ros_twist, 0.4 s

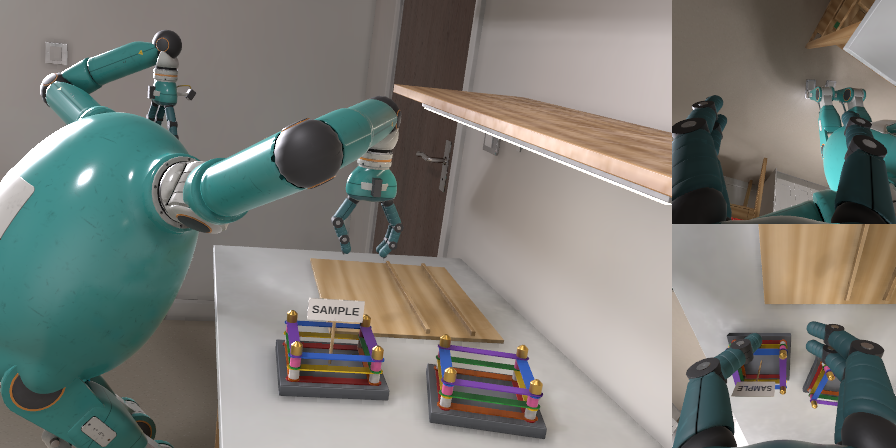R 345 -371 176, 0 -1 -100, 91 -42 1, 49, tips 0 -34 146, 12 33 146, -12 33 146. L 264 390 236, 0 -1 -100, 0 -100 1, 126, tips 0 75 145, 12 -74 147, -12 -74 147. Base. Camera -450 -1351 537, 58 78 -25, 82 -57 11

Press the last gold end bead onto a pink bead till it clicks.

finished: true
